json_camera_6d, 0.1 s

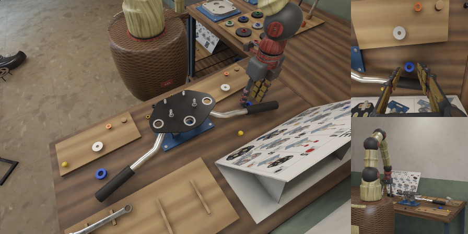R 272 -68 666, 6 57 82, 88 -43 23, 50. Camera 1422, -7 -57 -82
{"arm": {"position": [0.272, -0.068, 0.666], "rotation": [-0.479, -0.702, 0.527, 0.876, -0.425, 0.229], "gripper": 0.050}}

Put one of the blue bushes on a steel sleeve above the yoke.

{"arm": {"position": [0.273, -0.064, 0.671], "rotation": [-0.479, -0.701, 0.529, 0.876, -0.426, 0.229], "gripper": 0.050}}
